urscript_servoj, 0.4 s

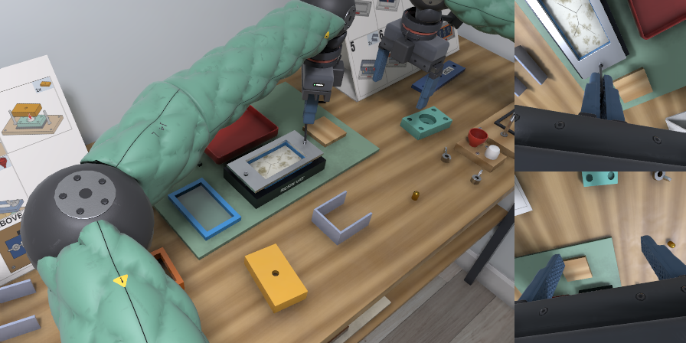R joints 108 70 -95 104 98 -99 -55, 718 -489 138, 0 0 -100, -100 -1 0, 100. L joints 102 -3 -91 72 -79 92 -57, 773 -298 120, 0 0 -100, 74 -67 0, 4. Torso joints 452. Base. Camera 302 246 667, 53 -48 -70, -63 -78 6
servoj([1.8836, 1.2145, -1.6643, 1.8197, 1.7160, -1.7283, -0.9664]) # right
rq_move(22) # right
servoj([1.7761, -0.0462, -1.5881, 1.2590, -1.3735, 1.5979, -0.9942]) # left
rq_move(247) # left
set_torso([0.452])
set_base([0.000, 0.000, 0.0000])

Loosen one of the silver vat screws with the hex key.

servoj([1.7989, -0.0492, -1.6227, 1.2581, -1.3454, 1.5767, -0.6176]) # left
rq_move(255) # left
set_base([0.000, 0.000, 0.0001])
